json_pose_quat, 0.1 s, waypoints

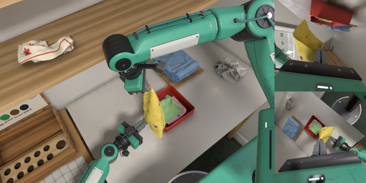R 462 77 418, -2 -35 -94, -79 58 -20, 2. L 463 87 175, 21 -97 -7, 98 21 -1, 2. Base. Camera 134 279 938, 52 -26 -81, -53 -84 -7
{"right": {"position": [0.462, 0.077, 0.418], "rotation": [0.089, 0.428, -0.886, 0.155], "gripper": 0.002}, "left": {"position": [0.463, 0.087, 0.175], "rotation": [0.529, 0.458, 0.572, -0.429], "gripper": 0.002}, "base": [0.000, 0.000, 0.000]}

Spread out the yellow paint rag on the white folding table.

{"right": {"position": [0.461, 0.075, 0.415], "rotation": [0.081, 0.450, -0.878, 0.143], "gripper": 0.000}, "left": {"position": [0.468, 0.106, 0.178], "rotation": [0.531, 0.459, 0.570, -0.426], "gripper": 0.005}}
